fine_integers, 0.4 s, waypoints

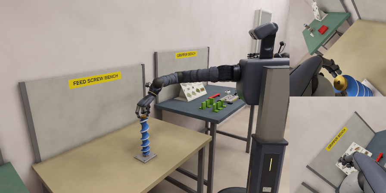R 438 -66 594, 0 100 -6, 100 1 5, 96, tips 15 -12 123, 21 106 124, 4 106 125, -13 107 122, -28 104 102. L -113 741 293, 1 1 -100, 63 -78 0, 40, tips 16 -20 124, 23 -74 126, 6 -74 125, -10 -40 65, -22 -40 58. Camera -1236 565 731, 95 14 -27, 13 -99 -4
43812,-6592,59361,-12215,-12899,-12143,9600,1494,-1202,12307,2112,10563,12425,395,10632,12533,-1255,10667,12163,-2815,10435,10223,-11332,74116,29326,-29575,-10454,-173,3951,1550,-1966,12416,2334,-7420,12562,630,-7413,12541,-1007,-4037,6482,-2189,-3993,5818

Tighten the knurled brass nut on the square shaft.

43798,-6592,59375,-12206,-12899,-12142,9600,1492,-1200,12307,2113,10562,12425,393,10631,12533,-1256,10666,12164,-2815,10434,10224,-11316,74269,29267,-24489,-19634,-90,3911,1544,-2008,12417,2331,-7413,12564,629,-7338,12535,-1009,-4044,6568,-2138,-3945,5888
